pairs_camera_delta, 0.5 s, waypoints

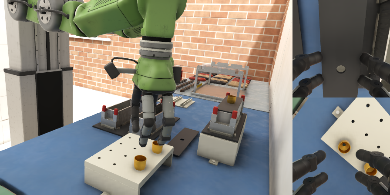R 4 70 440, -8 96 27, -27 -28 92, 41, tips 18 -29 146, 18 29 146, -18 29 147, -18 -29 146. L 39 -15 792, -8 96 27, -87 -20 44, 50, tips 19 33 146, 18 -34 146, -18 -33 146, -18 33 146. Base. Camera 325, 8 -96 -27

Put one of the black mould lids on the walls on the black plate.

R: position x=+0 y=+0 z=+0 grip=+1 thumb thumb_x=+0 thumb_y=+0 thumb_z=+0 index index_x=+0 index_y=+0 index_z=+0 middle middle_x=+0 middle_y=+0 middle_z=+0 ring ring_x=+0 ring_y=+0 ring_z=+0 | L: position x=-4 y=+32 z=+7 rotation rx=-0.3 ry=+0.0 rz=+0.3 grip=-15 thumb thumb_x=+0 thumb_y=-16 thumb_z=-4 index index_x=+0 index_y=+24 index_z=-6 middle middle_x=+0 middle_y=+24 middle_z=-7 ring ring_x=+0 ring_y=-23 ring_z=-7 | base forward=+0 left=+0 turn_left=+0.0
